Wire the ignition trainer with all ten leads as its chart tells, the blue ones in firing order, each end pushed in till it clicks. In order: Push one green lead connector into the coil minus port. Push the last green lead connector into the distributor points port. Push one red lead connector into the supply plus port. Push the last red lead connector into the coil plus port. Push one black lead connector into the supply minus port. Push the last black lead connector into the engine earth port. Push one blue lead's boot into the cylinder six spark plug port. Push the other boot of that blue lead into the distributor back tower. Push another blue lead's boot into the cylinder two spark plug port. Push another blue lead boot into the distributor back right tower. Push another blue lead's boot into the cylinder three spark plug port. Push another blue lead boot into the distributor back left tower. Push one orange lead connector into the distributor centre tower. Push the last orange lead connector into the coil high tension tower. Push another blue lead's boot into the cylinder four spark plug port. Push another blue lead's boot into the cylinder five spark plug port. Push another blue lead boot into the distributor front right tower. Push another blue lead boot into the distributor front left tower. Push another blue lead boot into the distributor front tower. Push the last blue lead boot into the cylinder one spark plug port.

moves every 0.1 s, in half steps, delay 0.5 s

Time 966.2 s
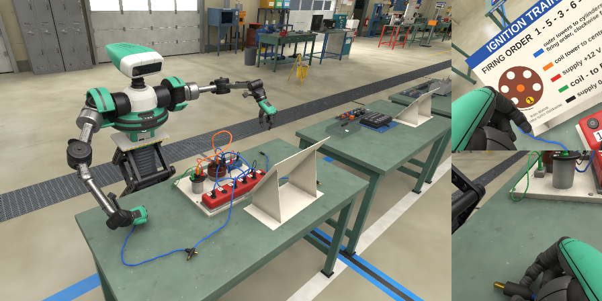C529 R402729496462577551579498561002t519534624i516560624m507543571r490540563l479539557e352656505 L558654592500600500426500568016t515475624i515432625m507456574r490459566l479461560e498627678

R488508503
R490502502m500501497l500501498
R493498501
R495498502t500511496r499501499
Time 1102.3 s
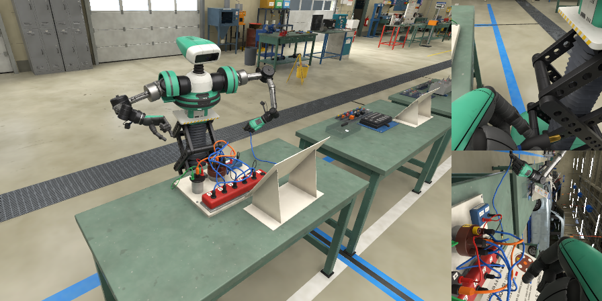C529 R433657557565564459561488579015t515526624i515569625m506543574r490540566l479539559e358644629 L543707701458577548576500565004t517468624i516443626m507454563r490457556l478458551e576622758

L498498504502500501500
hold
L500500500
hold
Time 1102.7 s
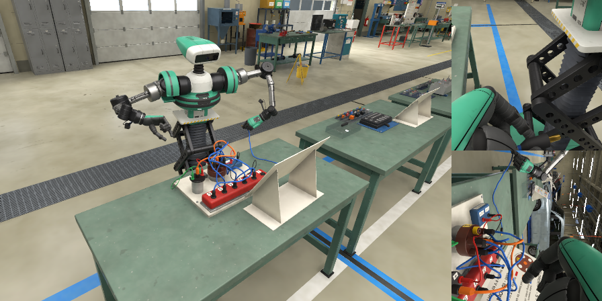C529 R433657557565564459561488579015t515526624i515569625m506543574r490540566l479539559e358644629 L541705705458577548576500565004t517467624i516443626m507454563r490457556l478458551e574617759

hold
hold
hold
hold
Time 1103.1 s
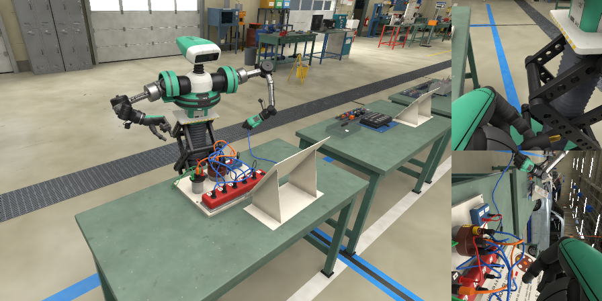C529 R433657557565564459561488579015t515526624i515569625m506543574r490540566l479539559e358644629 L541705706458576549576500565004t517467624i516443626m507454563r490457556l478458551e574617759

hold
L494486480
L485470457
L476454433
L470446417
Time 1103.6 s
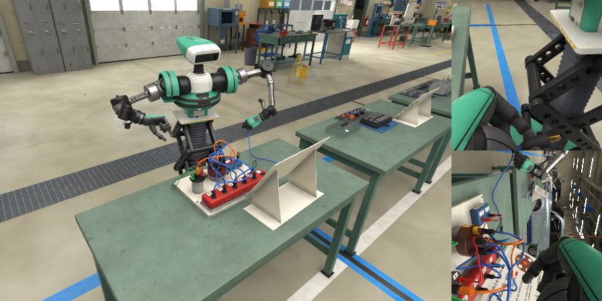C529 R433657557565564459561488579015t515526624i515569625m506543574r490540566l479539559e358644629 L541705706458576549576500565004t517467624i516443626m507454563r490457556l478458551e574617759

L469446410
L468448408
L467452407
L464456403t501480493i504520492
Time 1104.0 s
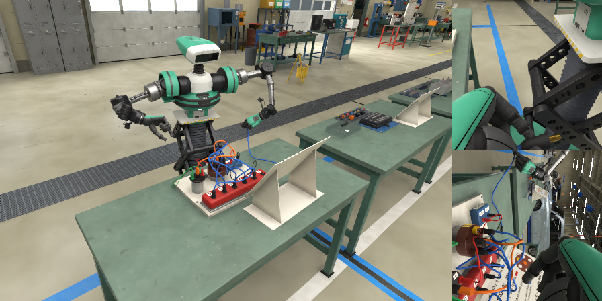C529 R433657557565564459561488579015t515526624i515569625m506543574r490540566l479539559e358644629 L538700697458576549576500565004t517467624i516443626m507454563r490457556l478458551e576622758

L463460401498498499500
L460464402496498498500e493570397
L458470405488500492500t502477491i499525488e493542402
L458474412477500483500t504473489i499528486
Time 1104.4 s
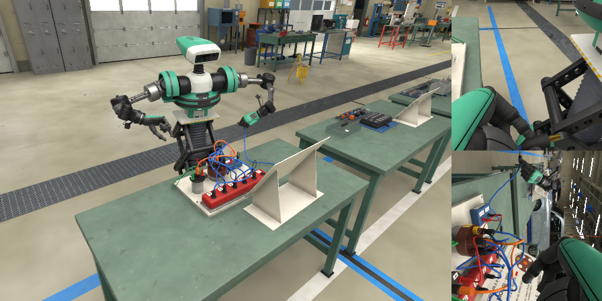C529 R433657557565564459561488579015t515526624i515569625m506543574r490540566l479539559e358644629 L531689677458576549576500565004t517467624i516443626m507454563r490457556l478458551e579643750

L457478418469498477500t506470487i500531483
L456482424464498472500t508467484i505534481
L456488433462500469500t507463481i508536479
L458492438460500468500
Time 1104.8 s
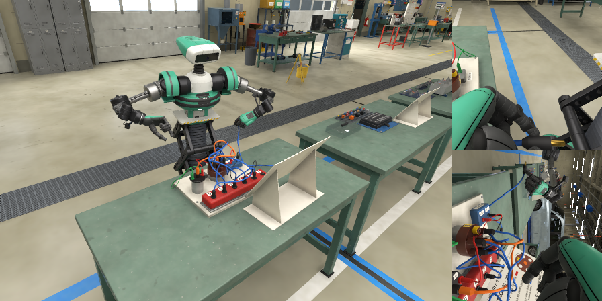C529 R433657557565564459561488579015t515526624i515569625m506543574r490540566l479539559e358644629 L523681656460579547576500565003t515467624i522443626m507454563r490457556l478458551e577660728

L458496443458500467500t502464482i508536479
L459498445458500467500t500465483
L460500448458500467500
L461502451458500467500
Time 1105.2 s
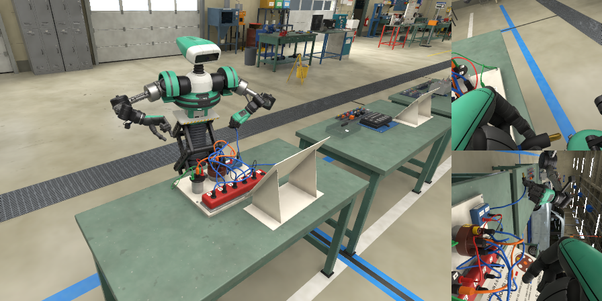C529 R433657557565564459561488579015t515526624i515569625m506543574r490540566l479539559e358644629 L514678638478594526576500565003t520466624i516443626m507454563r490457556l478458551e575661712

L460504453458502467500
L460506453460502468500
L460510453460500468500t498465483i508537479
L461514451458500467500
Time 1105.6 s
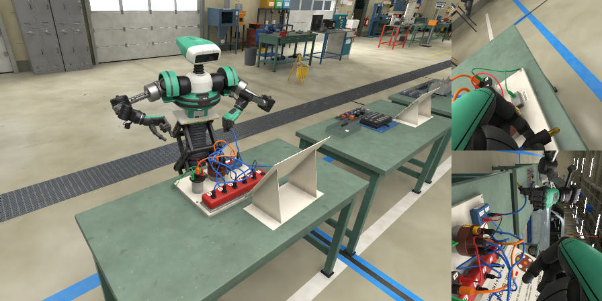C529 R433657557565564459561488579015t515526624i515569625m506543574r490540566l479539559e358644629 L506677625502600498576500565003t521466624i516443626m507454563r490457556l478458551e572661702

L462518449458502467500
L465522448458502467500
L469530443461502466500
L472538438464502470500t497466483i508538478
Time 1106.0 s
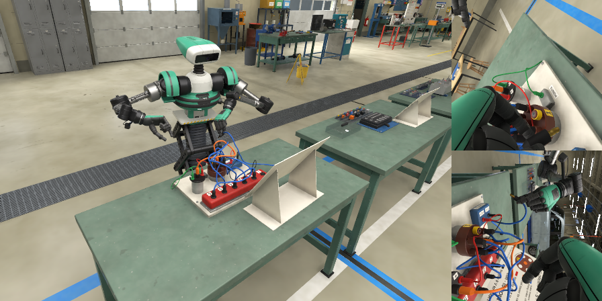C529 R433657557565564459561488579015t515526624i515569625m506543574r490540566l479539559e358644629 L499678613526592469577500564003t521466624i516443626m507454563r490457556l478458551e567661692

L480542440474502476500
L489544444483502485500
L496538456
L501530470
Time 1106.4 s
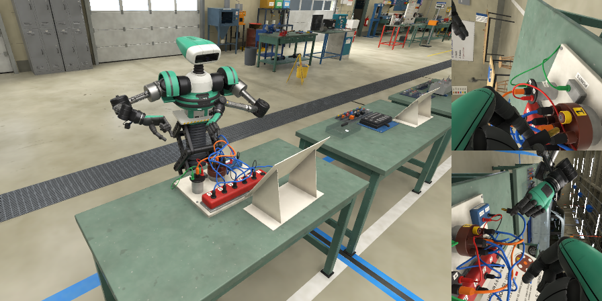C529 R433657557565564459561488579015t515526624i515569625m506543574r490540566l479539559e358644629 L492681600545570445577500564002t521466624i516442626m507454563r490457556l478458551e559664684

L504516486
L502506496t496469485i507535480
Lt495472488i507532483
Lt495469485i507536480
